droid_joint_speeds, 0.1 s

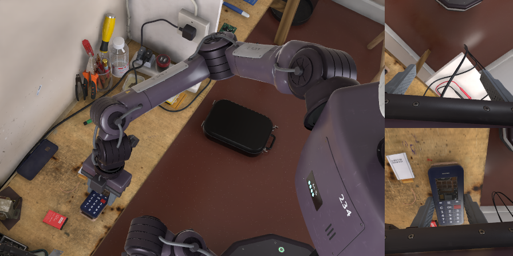R joints 26 47 -36 86 -71 -37 54, 496 -288 40, 19 6 -98, -70 71 -9, 49. L joints 18 -7 -40 94 16 -114 26, 441 -42 156, 0 0 -100, 0 100 0, 110. Torso joints 780. Camera 527 279 1337, -20 -47 -86, -96 25 9

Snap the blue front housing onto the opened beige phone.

[0.00, -0.05, -0.05, -0.13, 0.14, 0.01, -0.14, 0.60, 0.00, 0.00, 0.00, 0.00, 0.00, 0.00, 0.00, 0.00, 0.000]
